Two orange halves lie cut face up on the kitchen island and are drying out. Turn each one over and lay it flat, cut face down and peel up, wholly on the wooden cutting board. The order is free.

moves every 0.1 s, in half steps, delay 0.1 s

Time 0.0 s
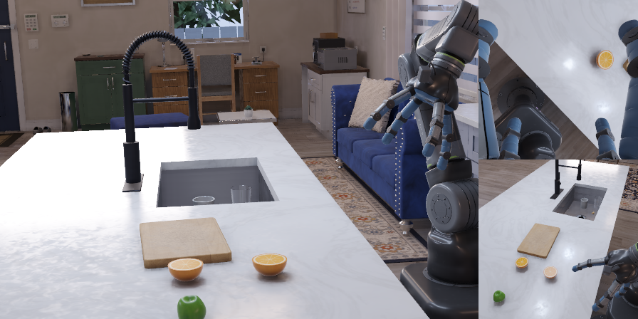C512 R581569593451586484477505597150t500414647i586500647m500586647r414500647e611544690

hold
R492502503497506505500t500506500i494500500m500494500r506500500
R481504506495514513500t500512500i489500500m500489500r511500500
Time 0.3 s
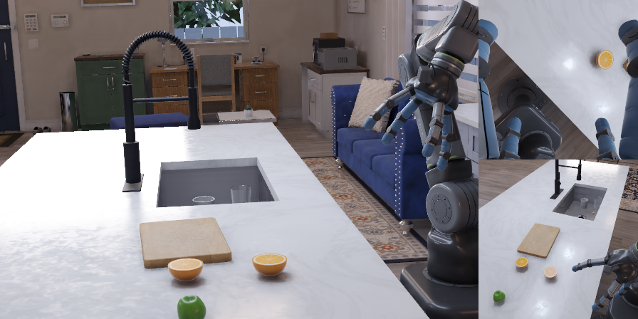C512 R581569593451586484477505597150t500414647i586500647m500586647r414500647e611544690

R465508511494522520500i489500500m500489500r511500500
R451514513494526524500t500508500i494500500m500494500r506500500
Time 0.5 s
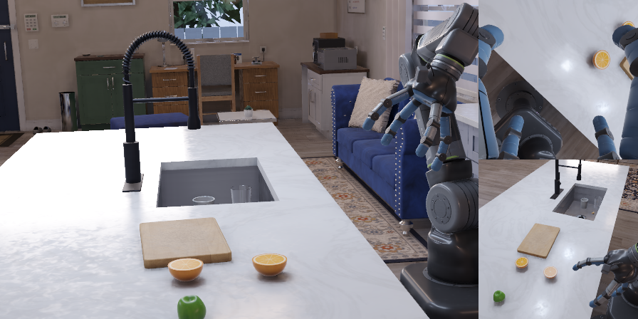C512 R579569594446583485481505598139t500423647i577500647m500578647r422500647e612544691

R438520515493528526500t500504502i490500502m500490502r510500502
R430526518493528528500t500496500i499500500m500499500r501500500
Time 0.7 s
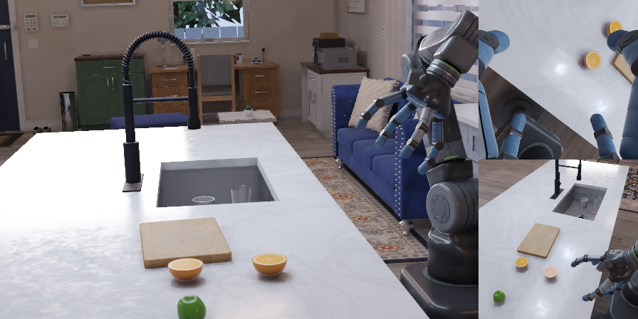C512 R574570596439579489489506599131t500427647i574500647m500574647r426500647e613544691

R421530522490528529500t500499499i498500499m500498499r502500499
R412534522490530529500t500501499e511498501
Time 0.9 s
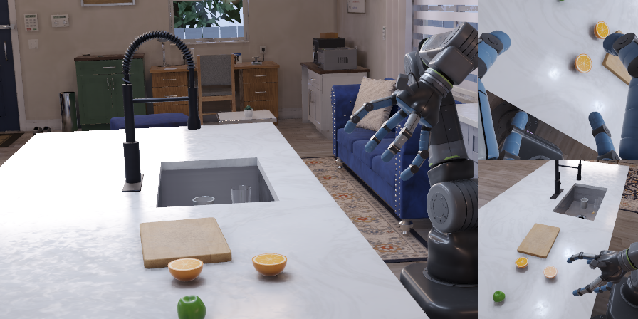C512 R567573597432573493498508600129t500425648i571500648m500571648r429500648e615544692

R405538523490532529500t500506500i494500500m500494500r506500500e512496490
R400542525492532529500t500518501i476500501m500476501r524500501e515490479
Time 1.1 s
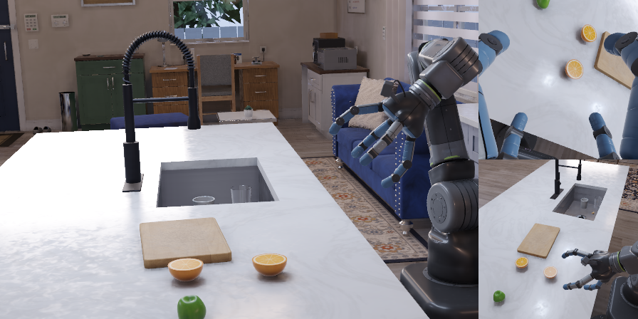C512 R558576600425566497507512599128t500427647i571500647m500571647r429500647e616544692

R396546528491532531500t500501500i501500500m500501500r499500500e521488468
R391550527491532531500i507500499m500507499r493500499e520484452
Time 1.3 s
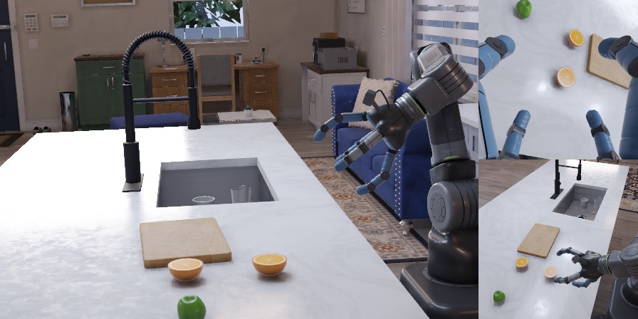C512 R549579602419559504516515598107t500436648i559500648m500559648r441500648e617543690

R387552527491532531500e519482433
R384554528491532531500
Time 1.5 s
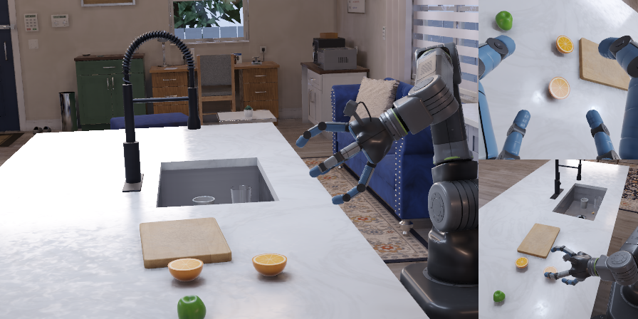C512 R539584605415551511524520595121t500431647i567500647m500567647r433500647e619542686

R384554528490532533500
R384556528490532533500
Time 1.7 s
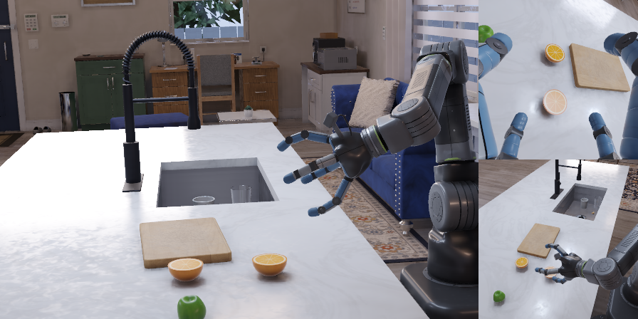C512 R528588607412543518531525591126t500429647i571500647m500571647r429500647e621540679

R385556526491534531500
R387556527491534531500
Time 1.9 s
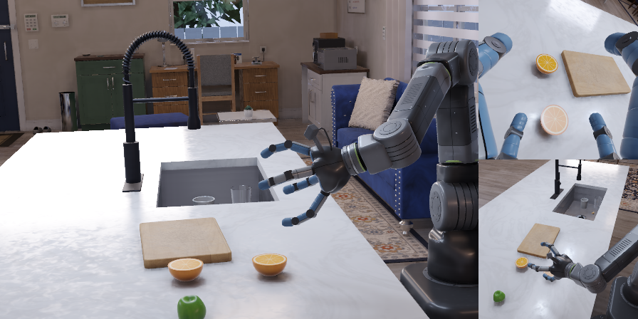C512 R520592610410537524536530588126t500429647i571500647m500571647r429500647e622538668

R390554527491532531500
R392554526491532531500e470554327
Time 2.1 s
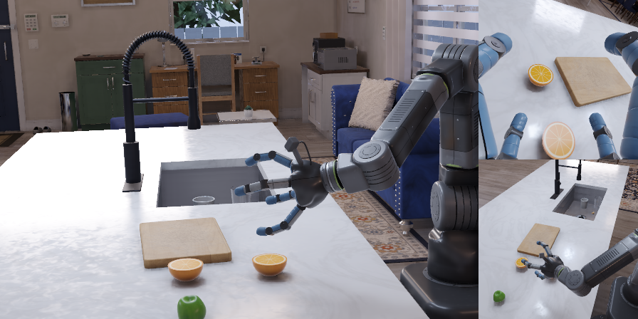C512 R507598613411527536544538581126t500429647i571500647m500571647r429500647e622539653

R397552521491532531500
R402552520491530531500
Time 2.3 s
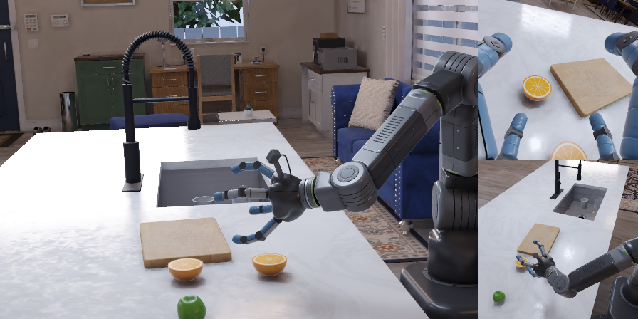C512 R498602616412520544548545576126t500429647i571500647m500571647r429500647e619543637

R411548520492530529500
R419546517492530529500
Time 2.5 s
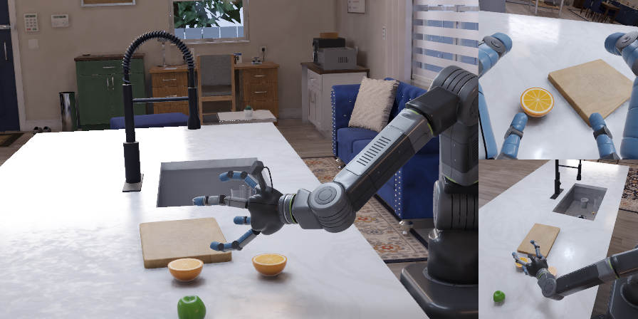C512 R489607618416513552550551569126t500429647i571500647m500571647r429500647e615551623

R427542514493528528500
R435540514493528528500
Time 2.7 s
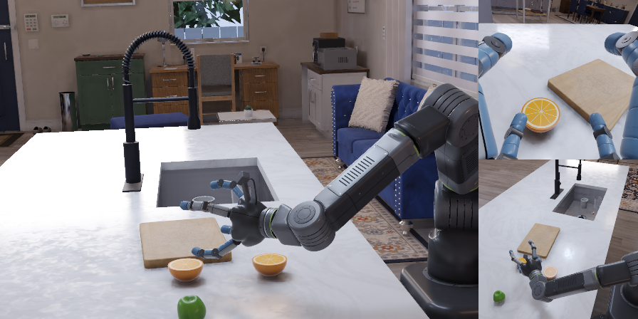C512 R482610620420506560552558563126t500429647i571500647m500571647r429500647e608559614

R447536511492526525500
R460532509493524523500
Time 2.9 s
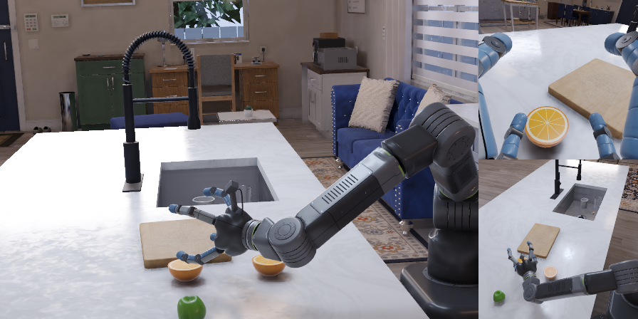C512 R476614621426501567552564557126t500429647i571500647m500571647r429500647e601568608

R474522507494518517500
R487512503497510510500
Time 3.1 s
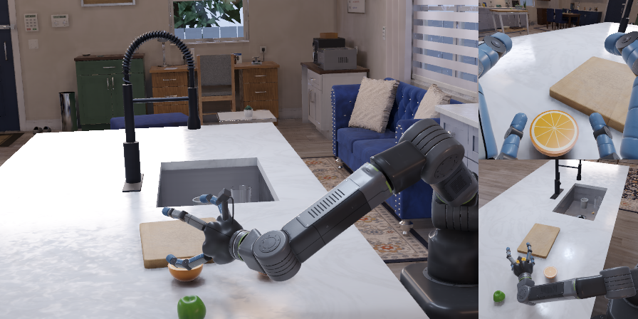C512 R473616622431498572552569551126t500429647i571500647m500571647r429500647e595575605

R496504500
hold
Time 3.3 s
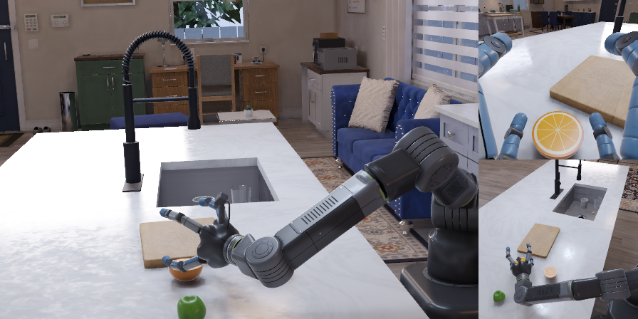C512 R472617623433497574551570549126t500429647i571500647m500571647r429500647e592579604

hold
R501506498
R503528499
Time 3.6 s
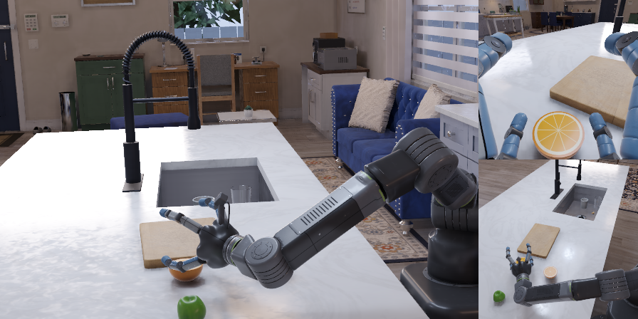C512 R472617623433497574551571549126t500429647i571500647m500571647r429500647e592579604

R504552497e496530482
R504556497
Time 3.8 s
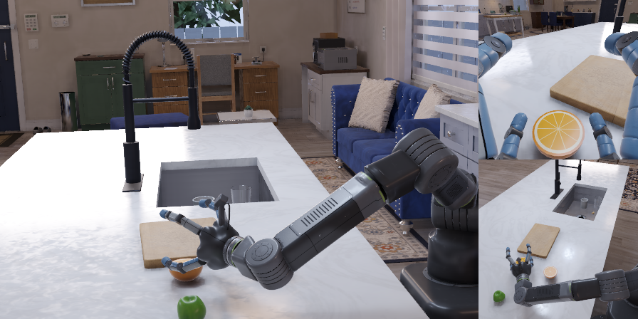C512 R472619622433497574551571549126t500429647i571500647m500571647r429500647e592580603

R502542496
R500522500
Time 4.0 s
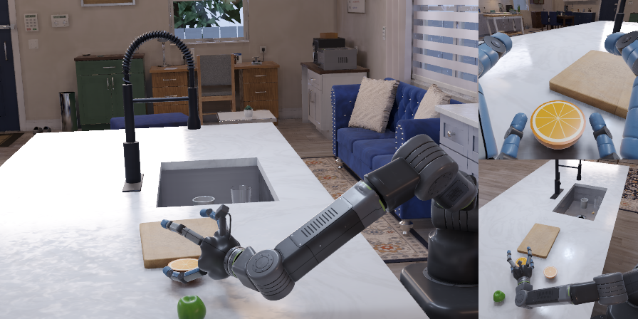C512 R473624622433497574551570549126t500429647i571500647m500571647r429500647e591583601

hold
hold
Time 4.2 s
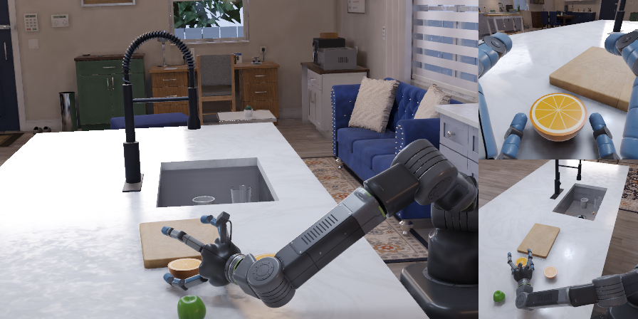C512 R473627622433497574551570550126t500429647i571500647m500571647r429500647e591585601

hold
Rt500498501i502500501m500491500r509500500
Rt500490498i511500497m500484501r516500501
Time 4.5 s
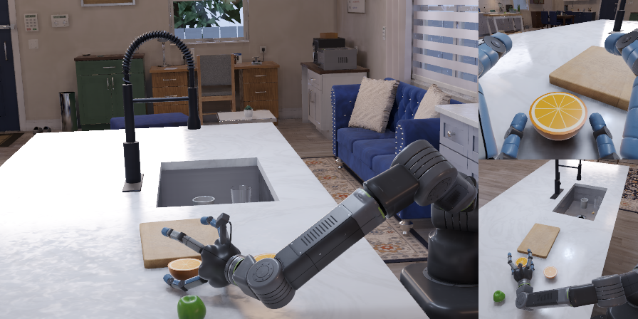C512 R473627622433497574551570549126t500429647i571500647m500571647r429500647e591585601

Rt500478492i515500495m500484501r516500501
Rt500477490i515500495m500485500r515500500
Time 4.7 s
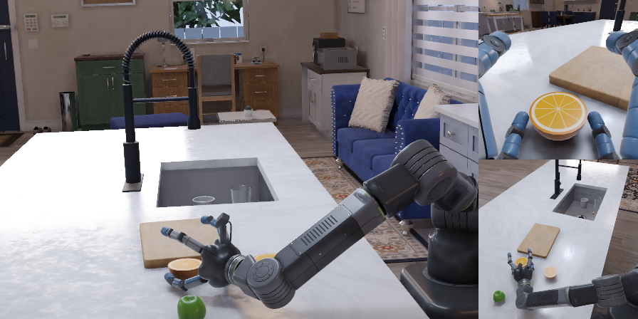C512 R473627622433497574551570549122t500426647i574500647m500564647r436500647e591585601

Rt500480491i515500494m500485499r515500499
Rt500488494i515500493m498485499r515502499
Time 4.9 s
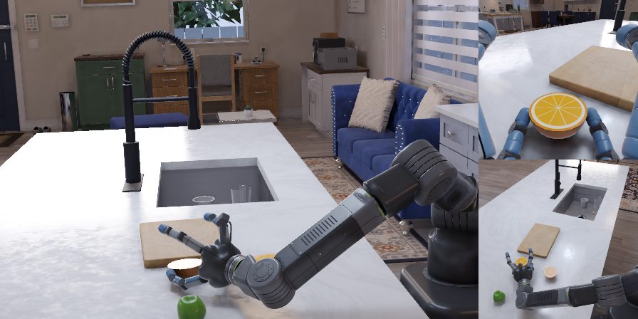C512 R473627622433497574551570549132t500410641i584500643m501558647r442499647e591585601

Rt500492497i513500494m495485499r515505499
Rt500494497i510500495m491485498r515509498
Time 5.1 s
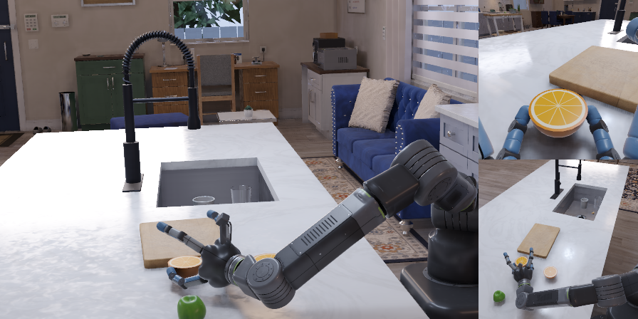C512 R473627622433497574551570549138t500401637i592500640m504554647r446496647e591585601

Rt500494497i507500497m489485498r515511498
Rt500494496i506500497
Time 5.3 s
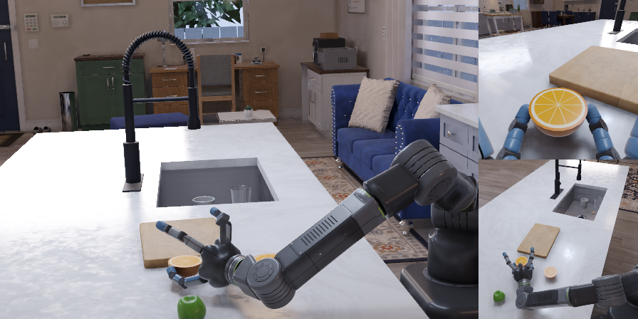C512 R473627622433497574551570549141t500396635i600500636m504553647r447496647e591585601

hold
hold
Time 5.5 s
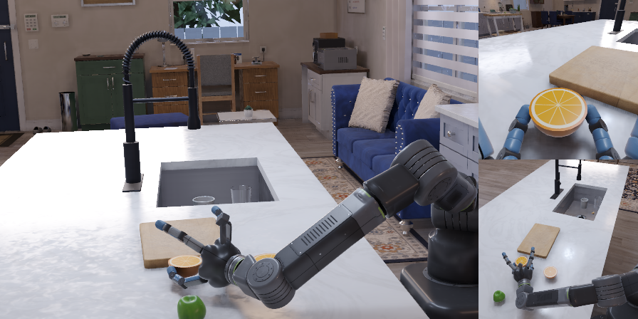C512 R473627622433497574551570549144t500393633i603500635m503553647r447497647e591585601

hold
R500486500
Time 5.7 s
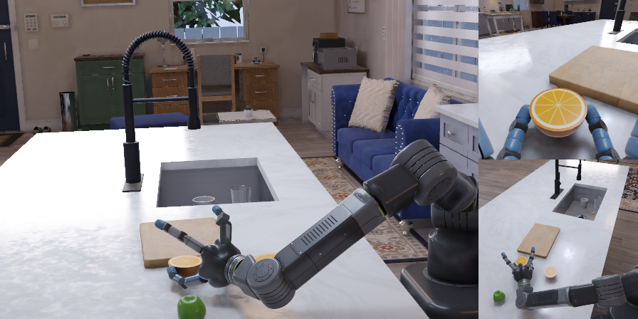C512 R473627622433497574551570549147t500391631i604500634m503553647r447497647e591585601

R499472502497502501500
R499460511484506501500
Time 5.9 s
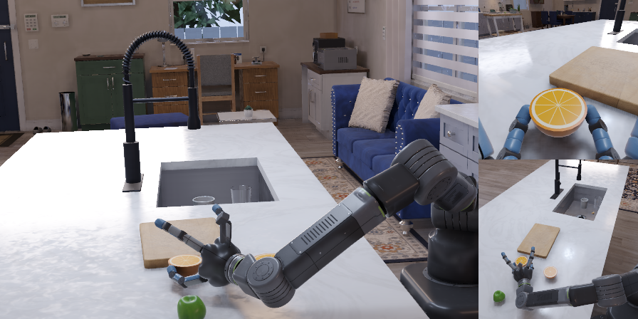C512 R473626622433497574551570549147t500390631i604500634m503553647r447497647e591585601

R498456521471510499500
R496460534462514499500
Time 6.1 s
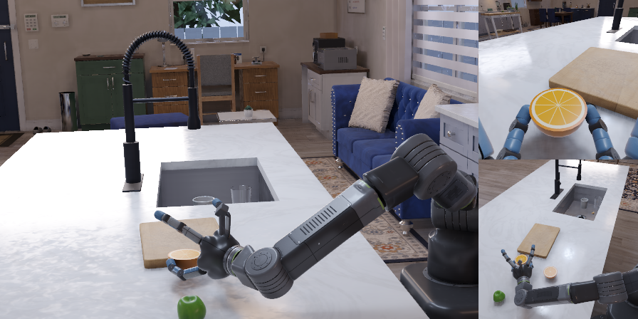C512 R473622623434501576552573544147t500390631i604500634m503553647r447497647e591582602

R493466539458516499500
R492472546456516498500
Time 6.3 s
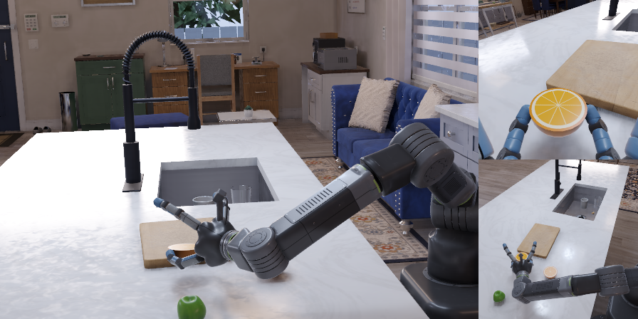C512 R472620625437508577553577536147t500390631i604500634m503553647r447497647e590577606

R494476551456516498500
R494480555456516498500
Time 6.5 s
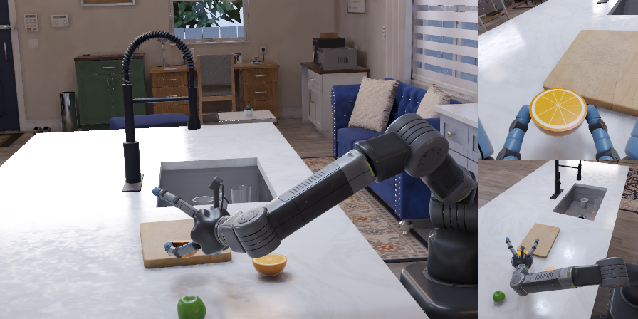C512 R472617631442522579556581519147t500390631i604500634m503553647r447497647e589573610

R494484560456516498500
R494486564456516498500
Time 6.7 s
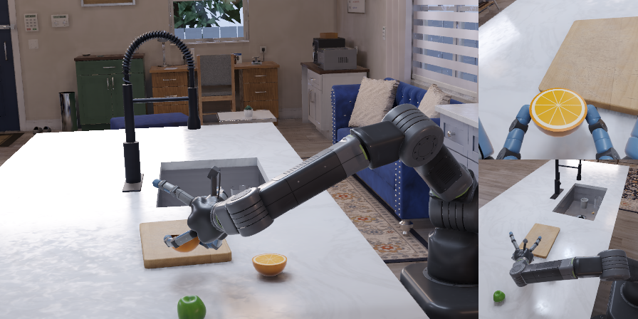C512 R471616634445530578557582508147t500390631i604500634m503553647r447497647e588569615

R492490568456516498500
R493492571456518498500e489470553
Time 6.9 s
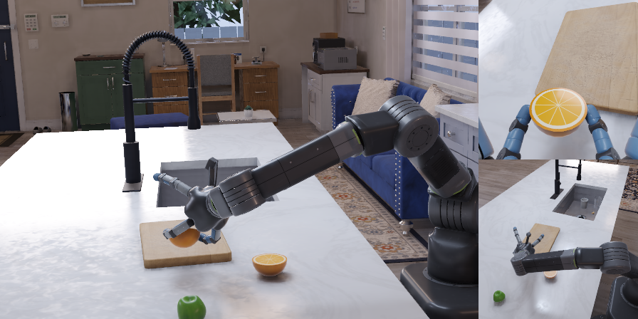C512 R471615642450544575557581491147t500390631i604500634m503553647r447497647e587565620

R493496571456516498500
R494498573456516498500
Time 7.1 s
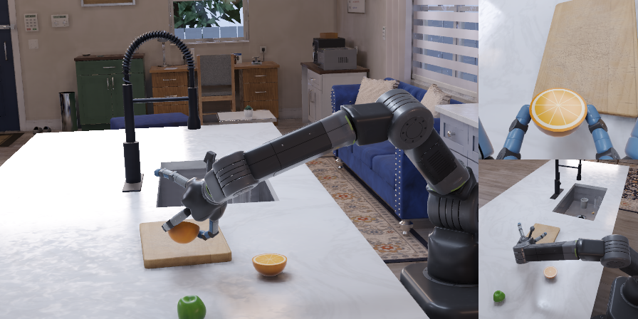C512 R470615646454551572557580480147t500390631i604500634m503553647r447497647e585562625

R495500572461516498500e487472570
R495500549471510499500
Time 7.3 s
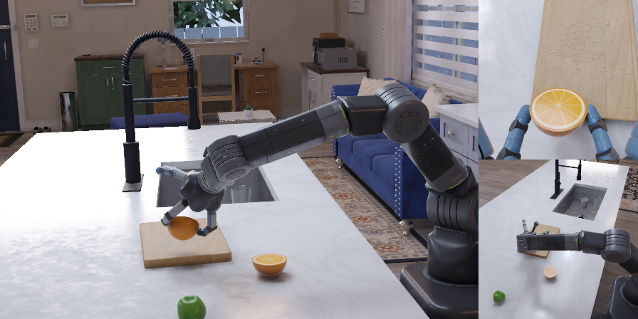C512 R470615654459564565556574463147t500390631i604500634m503553647r447497647e584560630

hold
hold
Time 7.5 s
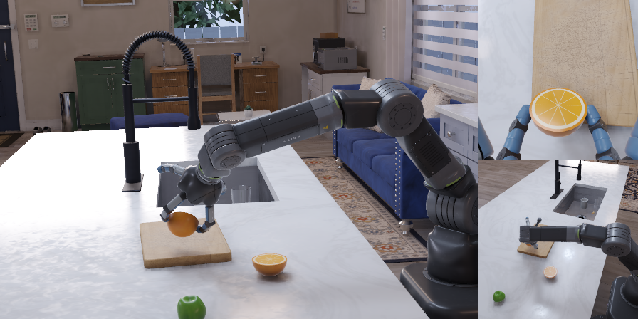C512 R470615658461568562555571456147t500390631i604500634m503553647r447497647e583558636

hold
hold
R499502529485508499500e492492532
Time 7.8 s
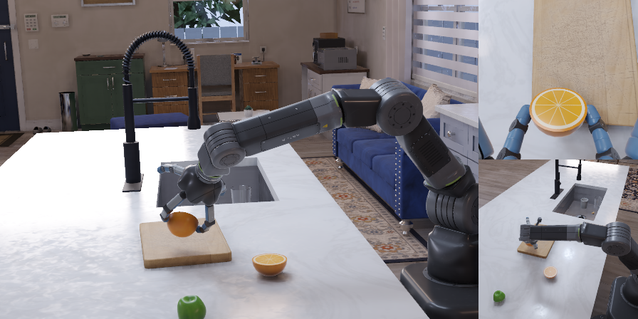C512 R470615659461570560555570455147t500390631i604500634m503553647r447497647e583557637

R496504556469512500500e488486563
R494506578458516499500e485484587
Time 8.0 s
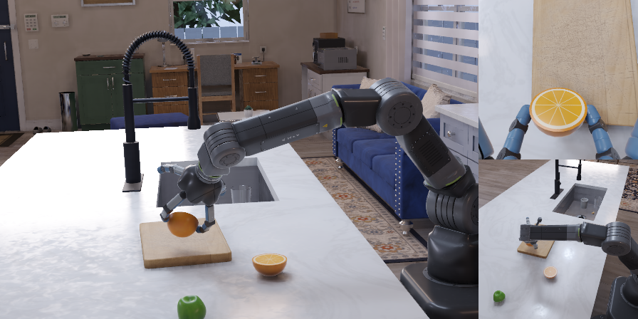C512 R470616659462571559555569453147t500390631i604500634m503553647r447497647e583557638

R496510574456516498500e484488588
R496510574456516498500e484494588
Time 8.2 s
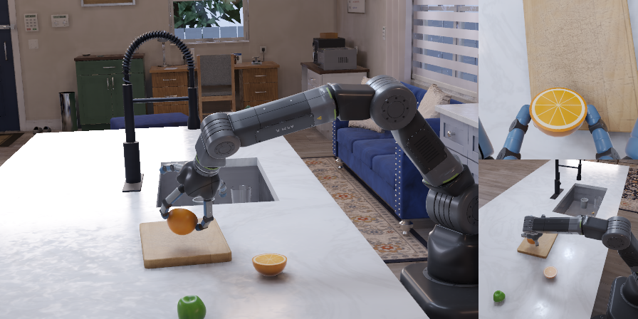C512 R469617666465578552552562442147t500390631i604500634m503553647r447497647e581556646

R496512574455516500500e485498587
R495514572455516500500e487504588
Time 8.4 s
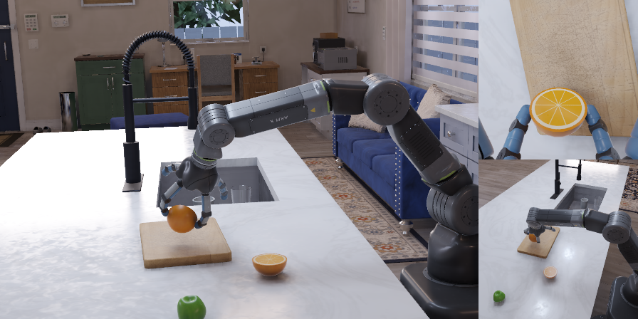C512 R469618673468585542549553431147t500390631i604500634m503553647r447497647e580555654

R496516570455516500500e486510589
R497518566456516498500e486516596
